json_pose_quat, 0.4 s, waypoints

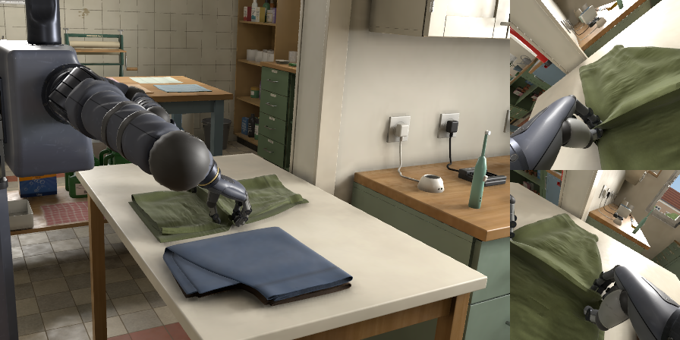R 389 -238 18, 8 19 -98, 99 -7 7, 29, tips 16 26 124, 21 70 125, 4 71 125, -13 66 122, -28 67 109. L 425 -7 19, 2 -2 -100, -100 1 -2, 2, tips 16 -42 124, 23 -56 127, 4 -61 125, -13 -51 122, -27 -53 110. Base. Camera -237 -1319 502, 52 81 -28, 85 -53 5
{"right": {"position": [0.389, -0.238, 0.018], "rotation": [0.041, -0.727, -0.679, -0.094], "gripper": 0.029, "thumb": [0.016, 0.026, 0.124], "index": [0.021, 0.070, 0.125], "middle": [0.004, 0.071, 0.125], "ring": [-0.013, 0.066, 0.122], "little": [-0.028, 0.067, 0.109]}, "left": {"position": [0.425, -0.007, 0.019], "rotation": [0.000, 0.705, -0.709, 0.016], "gripper": 0.002, "thumb": [0.016, -0.042, 0.124], "index": [0.023, -0.056, 0.127], "middle": [0.004, -0.061, 0.125], "ring": [-0.013, -0.051, 0.122], "little": [-0.027, -0.053, 0.110]}, "base": [0.000, 0.000, 0.000]}

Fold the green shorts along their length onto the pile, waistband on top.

{"right": {"position": [0.391, -0.239, 0.013], "rotation": [0.043, -0.731, -0.676, -0.079], "gripper": 0.030, "thumb": [0.015, 0.025, 0.124], "middle": [0.004, 0.070, 0.125], "ring": [-0.013, 0.065, 0.122]}, "left": {"position": [0.424, -0.007, 0.015], "rotation": [0.002, 0.704, -0.710, 0.012], "gripper": 0.000, "thumb": [0.017, -0.059, 0.117], "index": [0.020, -0.041, 0.122], "middle": [0.004, -0.059, 0.124], "little": [-0.027, -0.054, 0.110]}}
